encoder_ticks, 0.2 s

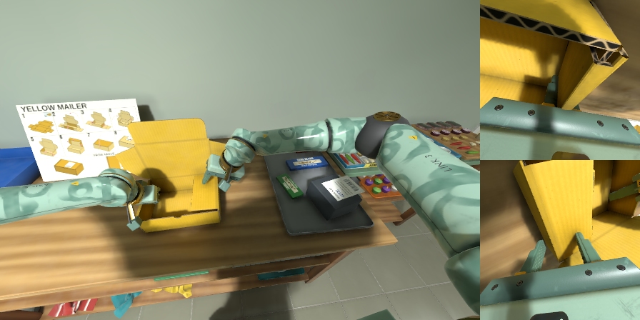R joints 97 26 -103 96 -116 56 -113, 543 -9 82, 24 43 -87, 7 89 45, 57. L joints 99 45 -115 105 73 -63 89, 557 218 22, 42 -3 -91, 8 100 0, 9. Torso joints 275. Base. Head -13 42. Camera 173 -19 516, 72 -16 -68, -22 -98 0
3156,2343,880,3145,728,2684,761,57,3173,2555,736,3242,2876,1328,3058,9,275,0,0,2048,1905,2532

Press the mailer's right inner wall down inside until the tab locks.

3178,2294,846,3130,682,2729,799,55,3166,2553,737,3242,2858,1334,3067,0,275,0,0,2048,1905,2532
